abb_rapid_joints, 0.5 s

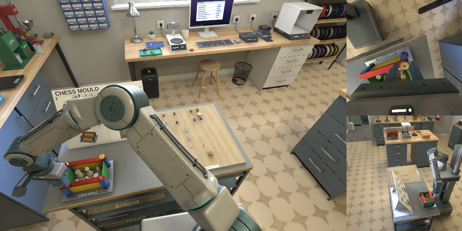R joints -35 54 45 84 -42 59 -79, 340 522 103, 0 0 -100, 20 98 0, 35. Torso joints 593. Base. Camera 4 138 746, 70 -10 -71, -15 -99 0
MoveAbsJ [-34.9,54.4,44.7,84.0,-41.9,58.9,-79.0], vmax, fine, tool0;
g_MoveTo 34.7;
Set_torso [592.6];
Set_base [0.0,0.0,0.0];

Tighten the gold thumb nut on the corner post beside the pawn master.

MoveAbsJ [-29.3,60.5,56.8,83.6,-53.3,65.3,-139.0], vmax, fine, tool0;
Set_base [-0.1,0.0,0.0];
